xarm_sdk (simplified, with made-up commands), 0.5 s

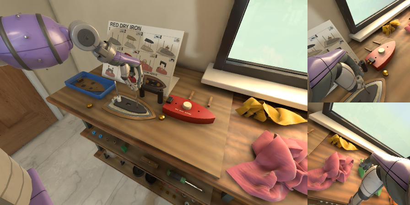R 462 -202 218, 0 0 -100, 100 0 0, 96, tips 15 -12 123, 21 106 124, 4 106 125, -13 107 122. L 447 381 154, -1 -21 -98, -99 12 -2, 10, tips 15 -34 124, 23 -56 125, 6 -61 125, -10 -43 56. Base. Head 41 43. Camera 175 54 458, 55 48 -68, 65 -76 0
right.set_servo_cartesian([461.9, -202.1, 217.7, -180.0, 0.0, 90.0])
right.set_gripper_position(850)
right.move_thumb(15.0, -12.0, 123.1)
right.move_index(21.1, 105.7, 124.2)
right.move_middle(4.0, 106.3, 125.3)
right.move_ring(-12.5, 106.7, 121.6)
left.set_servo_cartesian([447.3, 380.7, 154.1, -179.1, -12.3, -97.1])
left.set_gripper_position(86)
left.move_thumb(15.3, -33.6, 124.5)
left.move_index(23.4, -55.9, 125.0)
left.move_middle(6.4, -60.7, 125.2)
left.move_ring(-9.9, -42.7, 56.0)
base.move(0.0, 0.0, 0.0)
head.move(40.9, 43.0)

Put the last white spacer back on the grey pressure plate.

right.set_servo_cartesian([462.1, -202.3, 217.8, -179.9, 0.0, 90.0])
left.set_servo_cartesian([447.1, 380.5, 144.4, -179.1, -12.3, -97.1])
left.set_gripper_position(0)
left.move_thumb(15.4, -42.0, 122.2)
left.move_index(22.7, -52.7, 123.8)
left.move_middle(6.1, -55.6, 123.0)
left.move_ring(-9.9, -42.3, 56.1)
head.move(40.8, 43.0)
